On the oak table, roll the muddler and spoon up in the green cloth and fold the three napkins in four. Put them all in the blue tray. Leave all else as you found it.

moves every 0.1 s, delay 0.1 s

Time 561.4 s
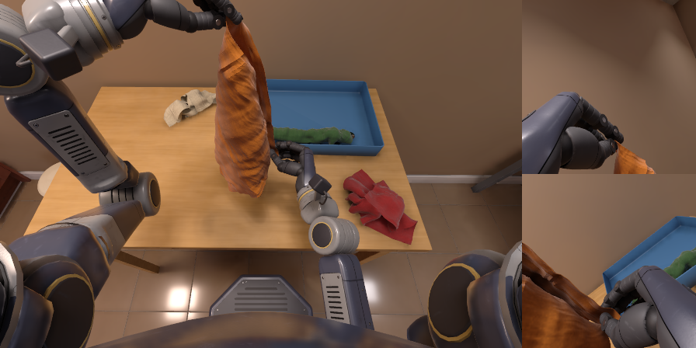C560 R507614330421526555557499582000t516546620i521557624m504556623r487556622l472558609e535617203 L489541332574558533463576447000t515452623i525449626m503454624r488454622l472451610e435608299 E500560

R505498499499498499500i499487495 L499502498
R508496499500496499500t502516493i499486495m500495499r500498500l500498500 L497503498499500501500
R510495499499494499500t502517492m500495498 L496504498498500501500
R511493499499493498500 L496504499498500501500
R512492500499492498500t502518492i499485494m501495498r500498500l500499500 L495505499497500501500
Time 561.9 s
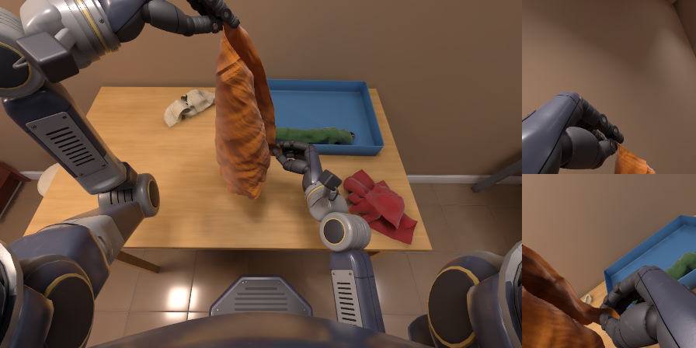C560 R510613330418528550552500585000t516546621i521557625m504554624r487553622l472555609e540620206 L488543332574560532463575446000t515452623i525449626m503454624r488454622l472451610e434609298 E500560

R513491500499491497500l500499500 L494506498497500501500
R514490500498491496500 L493506498497500502500
R514489499498491496500i499484494m500494497l500499500 L493506498497500502500
R514489499499491497500m500493497l500499500 L492507498496499501500
R513489500499490496500t503518491r500499500 L492507498496499501500
